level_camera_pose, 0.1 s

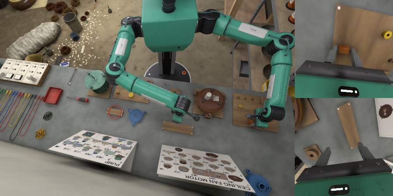R 89 876 230, 0 100 0, -38 0 -93, 80. L 567 1002 215, 0 100 1, 21 -1 98, 38. Base. Camera 1810, -11 92 38, 99 12 0
R522719307500600500462500407080 L642750304500600501521499598038 B500500500

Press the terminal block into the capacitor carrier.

L642751304500600501521499598000
